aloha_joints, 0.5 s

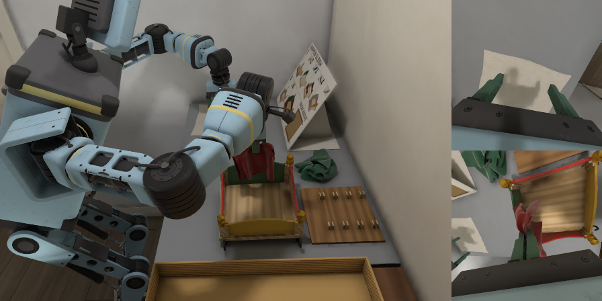R joints 126 45 -82 95 -78 88 -116, 551 -202 974, 5 25 -97, -22 -94 -25, 3. L joints 128 44 -101 98 94 -83 -49, 538 232 864, -1 0 -100, -98 21 0, 90. Torso joints 354. Base. Camera 351 -964 1527, 12 81 -58, 98 -20 -7
[2.227, 0.761, -1.771, 1.707, 1.646, -1.443, -0.854, 0.82, 2.205, 0.791, -1.436, 1.662, -1.366, 1.540, -2.023, 0.03, 0.354, 0.000, 0.000, 0.000]

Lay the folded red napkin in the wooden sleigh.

[2.227, 0.761, -1.771, 1.707, 1.646, -1.443, -0.854, 0.82, 2.168, 0.794, -1.434, 1.668, -1.379, 1.491, -2.030, 0.02, 0.354, 0.000, 0.000, 0.000]
